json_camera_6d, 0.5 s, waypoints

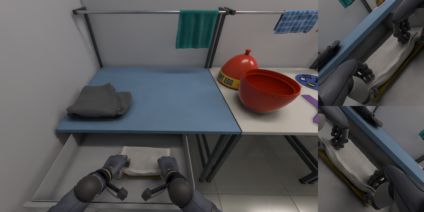R 17 297 625, -4 60 80, -23 -78 58, 27, tips 15 24 125, 21 67 125, 4 67 125, -12 66 122, -27 68 109. L -159 293 629, 6 60 80, -31 77 -56, 28, tips 14 -24 124, 21 -68 125, 4 -67 125, -13 -66 122, -28 -68 109. Base. Head 0 42. Camera 1332, 0 -74 -67
{"right": {"position": [0.017, 0.297, 0.625], "rotation": [-0.971, 0.161, -0.174, -0.234, -0.781, 0.579], "gripper": 0.027, "thumb": [0.015, 0.024, 0.125], "index": [0.021, 0.067, 0.125], "middle": [0.004, 0.067, 0.125], "ring": [-0.012, 0.066, 0.122], "little": [-0.027, 0.068, 0.109]}, "left": {"position": [-0.159, 0.293, 0.629], "rotation": [0.950, 0.210, -0.231, -0.307, 0.769, -0.561], "gripper": 0.028, "thumb": [0.014, -0.024, 0.124], "index": [0.021, -0.068, 0.125], "middle": [0.004, -0.067, 0.125], "ring": [-0.013, -0.066, 0.122], "little": [-0.028, -0.068, 0.109]}, "base": [0.000, 0.000, 0.000], "head": [0.000, 0.734]}

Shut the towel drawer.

{"right": {"position": [0.021, 0.304, 0.615], "rotation": [-0.971, 0.161, -0.174, -0.235, -0.760, 0.606], "gripper": 0.047, "thumb": [0.015, 0.018, 0.125], "index": [0.021, 0.076, 0.125], "middle": [0.004, 0.076, 0.125], "ring": [-0.012, 0.077, 0.122], "little": [-0.028, 0.079, 0.109]}, "left": {"position": [-0.163, 0.300, 0.619], "rotation": [0.950, 0.206, -0.234, -0.307, 0.749, -0.587], "gripper": 0.050, "thumb": [0.015, -0.016, 0.124], "index": [0.021, -0.077, 0.125], "middle": [0.004, -0.078, 0.125], "ring": [-0.013, -0.078, 0.122], "little": [-0.028, -0.080, 0.110]}, "base": [0.000, 0.000, 0.000], "head": [-0.010, 0.731]}
